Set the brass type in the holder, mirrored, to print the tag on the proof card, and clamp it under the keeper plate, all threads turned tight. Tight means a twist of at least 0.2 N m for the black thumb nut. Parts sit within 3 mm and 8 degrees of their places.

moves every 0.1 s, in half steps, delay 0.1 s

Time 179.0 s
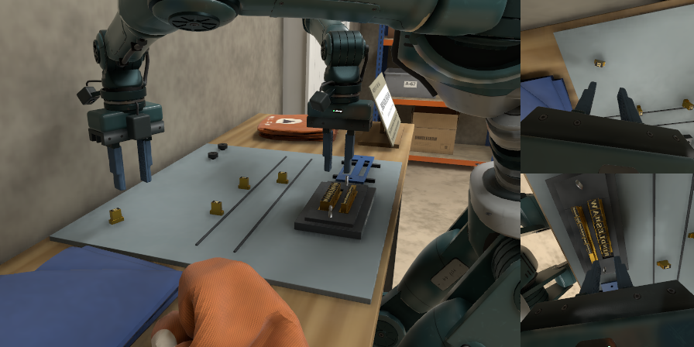C520 R535571452500600499406500535025e534498525 L445568429500600500568500574039e484492369

B497490500
B495482500
B493475500
B492470500
B491467500
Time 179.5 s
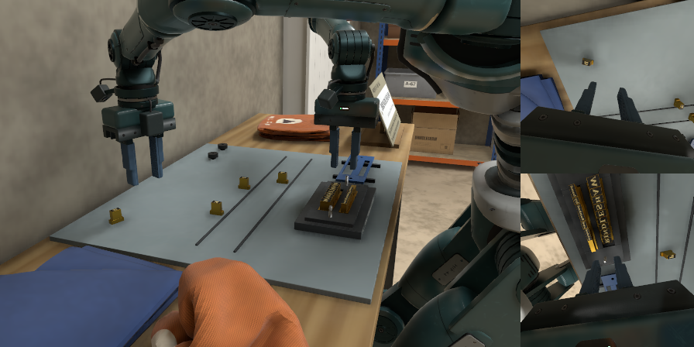C520 R540571458500600499406501535025e538498530 L450568436500600500568500574039e488491374

B490466501
B490466501
B491468500
B493473500
B494479500
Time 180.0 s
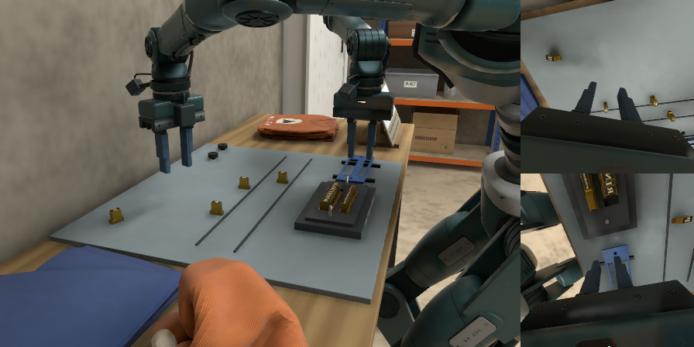C520 R551571473500600499406500535025e548498545 L461568450499600500568501574039e499491389

B496486500
B498493500
hold
hold
hold
